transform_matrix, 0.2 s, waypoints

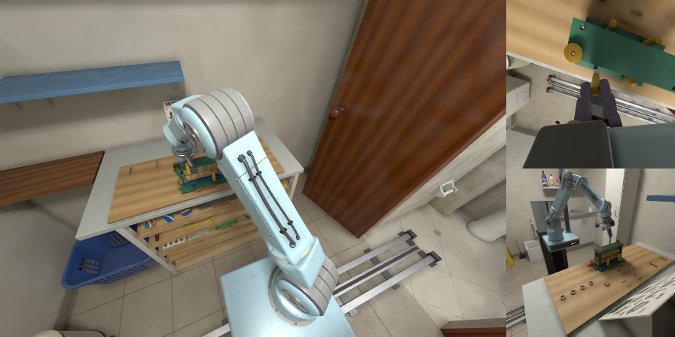R 601 249 1047, 29 16 -94, 51 -86 1, 13. Base. Camera 16 156 1545, 65 -25 -72, -35 -94 0
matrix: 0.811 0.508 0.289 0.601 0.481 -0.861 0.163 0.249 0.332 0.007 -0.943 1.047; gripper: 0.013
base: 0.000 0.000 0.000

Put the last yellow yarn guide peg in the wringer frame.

matrix: 0.811 0.509 0.289 0.601 0.482 -0.861 0.164 0.249 0.332 0.006 -0.943 1.010; gripper: 0.000
